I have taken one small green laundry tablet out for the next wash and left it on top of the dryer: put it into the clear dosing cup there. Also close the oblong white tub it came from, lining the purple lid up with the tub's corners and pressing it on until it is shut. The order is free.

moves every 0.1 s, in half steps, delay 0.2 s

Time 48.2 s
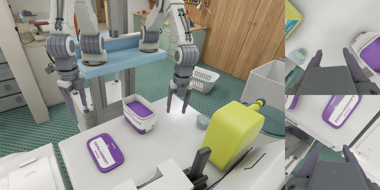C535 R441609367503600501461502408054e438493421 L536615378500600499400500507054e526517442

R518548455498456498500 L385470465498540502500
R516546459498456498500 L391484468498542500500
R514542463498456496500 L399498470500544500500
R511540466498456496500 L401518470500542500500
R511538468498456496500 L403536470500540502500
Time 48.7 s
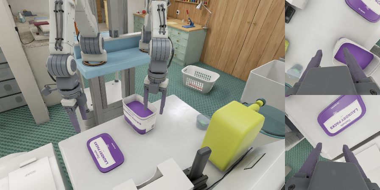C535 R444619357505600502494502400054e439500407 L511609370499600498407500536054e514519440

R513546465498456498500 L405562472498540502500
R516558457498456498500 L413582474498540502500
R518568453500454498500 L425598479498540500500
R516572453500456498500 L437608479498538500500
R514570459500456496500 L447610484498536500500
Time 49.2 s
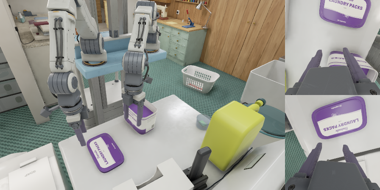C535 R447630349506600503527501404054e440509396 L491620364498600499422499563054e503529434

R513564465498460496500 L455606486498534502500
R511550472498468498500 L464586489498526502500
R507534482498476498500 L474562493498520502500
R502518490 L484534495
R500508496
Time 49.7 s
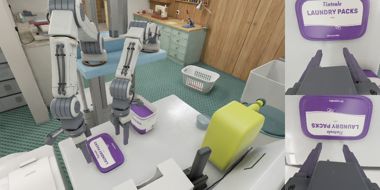C535 R450643341507600505554501416054e442522385 L481642361497600498440500580054e497547428

hold
L500500500500500500500
hold
hold
R502508502 L500508500
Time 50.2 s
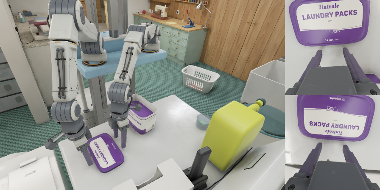C535 R450645340508600505557500418054e442525383 L479645360497600498443500582054e496551427

R504516504 L498516500
R508518506 L494520496
R510512506 L490514494
R512506506 L488506492
R512504508 L488502494
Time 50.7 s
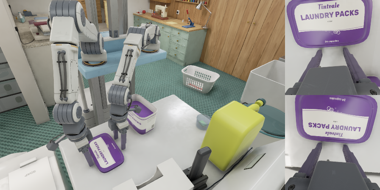C535 R451647341508600505557500418054e442526383 L479647360497600498443500582054e496553427

L490500494
hold
hold
hold
R510480510 L492478496
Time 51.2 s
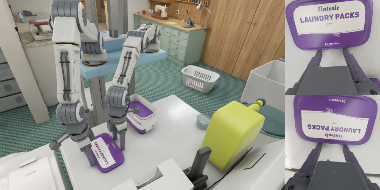C535 R452648341507600504557499418054e444526383 L478648360498600499443500582054e495556426

R511454514 L494454500
R519420521502500498500 L502418508
R525396529502498498500 L507392518496498502500
R535382537 L515376527498496502500
R540378548504498498500 L521372537
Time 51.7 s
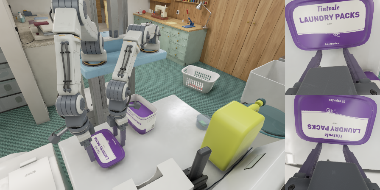C535 R453639342506600504558499418054e444521386 L479640361498600499443500582054e495551427

R552390562504498498500 L534384551498496504500
R565408577504496498500 L545404566
R578438593 L559432582498496504500
R586464604504498496500 L568458593
R592486612504498496500 L572480599498496502500
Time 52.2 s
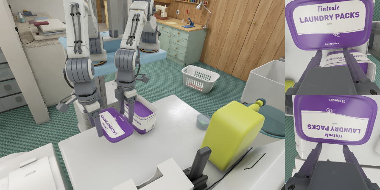C535 R462616353505600503560499420054e447504402 L488617372498600499440500580054e500525437

R593496614504498496500 L574492601
R592502612504498496500 L572500601498496502500
R586506606504498496500 L568502593
R571512585 L553508572
R552518562 L534514547
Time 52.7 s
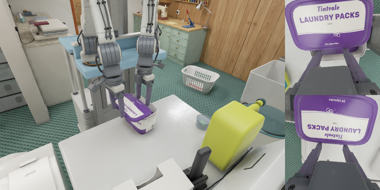C535 R478613372505600504562500421054e454497416 L503614392499600499439500579054e509506452

R533514535 L515512523
R519508521 L502506506
R512502510502500496500
hold
hold
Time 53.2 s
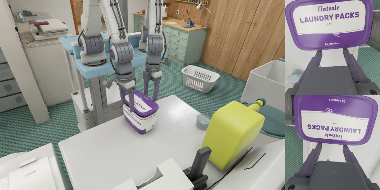C535 R487616384505600505562500422054e458496420 L512616404499600499438500579054e513502458

R508508504 L490506492
R506516504504500496500 L490512490498500502500
R506520504 L490516490
R508516504 L490514490
R508514506502502496500 L492512490
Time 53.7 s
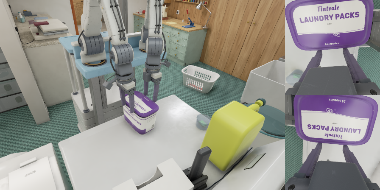C535 R487617384505600505563500422054e459496420 L512617404499600500438500578054e513502457

R508512506 L492510492
hold
L490502492
hold
hold
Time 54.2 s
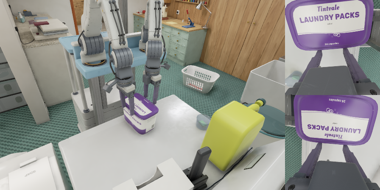C535 R487620384506600505563500422054e460498417 L512620404499600500438500578054e513504455

R498500498 L500500498
R490500494 L508498504
R488496492 L510496506
R490490492 L510490508
R494480494 L506482506
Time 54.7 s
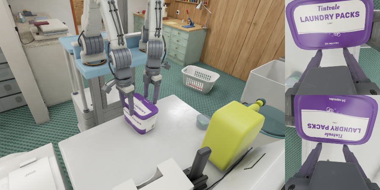C535 R487620383507600506562500422054e459498417 L512620404499600499438500578054e513503455

R500474498 L502474502
R508470506 L490470494498500504500
R519472515 L481472485496500506500
R527486523 L473484479494500510500
R531500527502500498500 L471500477492500510500
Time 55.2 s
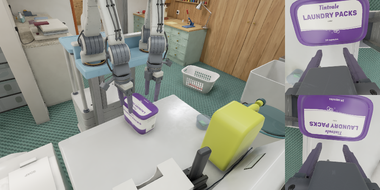C535 R486616383508600506562500422054e457496419 L513616404497600498438500578054e514501458

R523516521 L479516483
R514526513 L486526491
R504526504 L494526496
R502522502 L498522498
R500516500 L500516500
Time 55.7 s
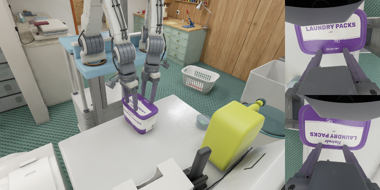C535 R491617387508599507562500422054e459496421 L508617401492600494438500578054e513502457

R500516500 L500516500
R500516500
L500516500
hold
hold
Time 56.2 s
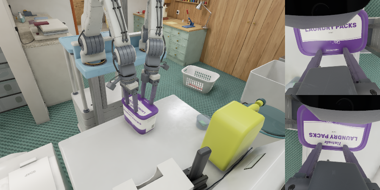C535 R491618387508599507562500422054e460497419 L508618401492599494438500578054e513503456

R500500500 L500498500
R496480502 L502478504
R484452507 L509450522
R465426515 L516424545
R451416522 L521418563
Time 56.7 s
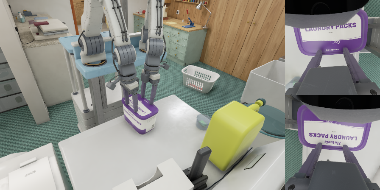C535 R491617387508599507562500422054e460497420 L508617401492600494438500578054e513503457

R445422524500500500526 L523424569500498502526
R451438522 L522440561
R463456517 L516458547500500500500
R480478507 L509478524
R490490504 L504490512
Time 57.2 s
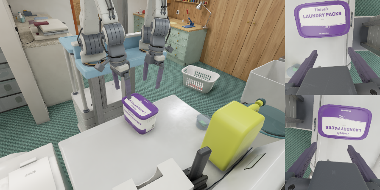C535 R481601391509599507562500422080e449489434 L512601414491599493437500578080e515493474

hold
hold
hold
hold
hold
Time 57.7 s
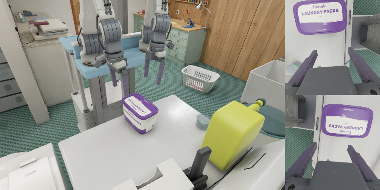C535 R479599392508599507562500422080e446488437 L513599416492599493438500578080e515491478

hold
hold
hold
hold
hold
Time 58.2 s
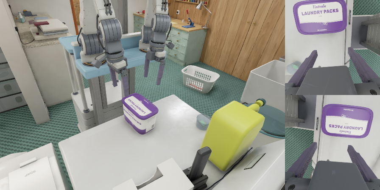C535 R479599392508599507562500422080e446488437 L513599416492599493438500578080e515491478

hold
hold
hold
hold
hold
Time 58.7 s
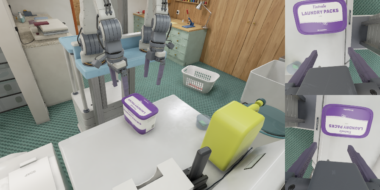C535 R479599392508599507562500422080e446488437 L513599416492599493438500578080e515491478

hold
hold
hold
hold
hold
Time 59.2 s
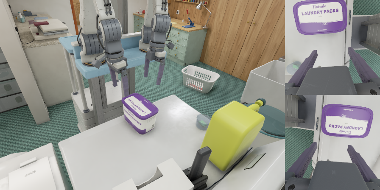C535 R479599392508599507562500422080e446488437 L513599416492599493438500578080e515491478

done
